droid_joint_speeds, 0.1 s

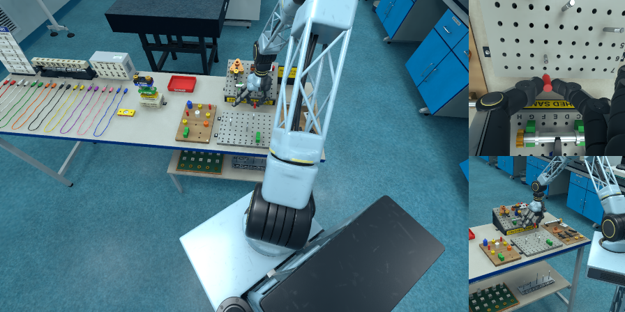R joints 48 40 17 105 -13 37 -75, 603 -369 117, 3 4 -100, 64 77 5, 8, tips 0 -16 175, 30 108 170, 0 15 177, -30 97 175. Torso joints 624. Camera -3 164 875, 44 -29 -85, -55 -83 0

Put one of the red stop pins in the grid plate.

[0.07, 0.20, -0.05, -0.05, -0.05, -0.14, -0.08, 1.00, 0.000, 0.000, 0.000, 0.000, 0.000, 0.000, 0.000, 0.000, 0.000, 0.000, 0.000, 0.000, 0.001]
